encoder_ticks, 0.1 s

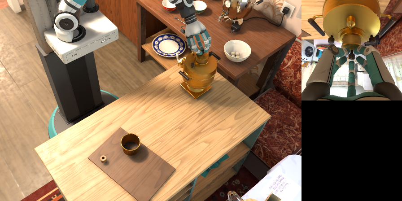R joints -58 32 97 -58 41 64, 516 472 289, 67 1 -74, 59 60 54, 28, tips 0 -22 146, 21 -7 147, 13 18 146, -13 18 146, -21 -7 146. Torso joints 711. Base. Camera 1251 -443 1373, -47 38 -80, 61 79 2
1391,2417,3151,1385,2518,2771,28,0,-22,146,21,-7,147,13,18,146,-13,18,146,-21,-7,146,711,0,0,2048

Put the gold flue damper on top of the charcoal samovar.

1381,2387,3173,1399,2536,2765,42,0,-31,146,29,-9,147,18,25,146,-17,24,146,-29,-10,146,712,0,0,2048
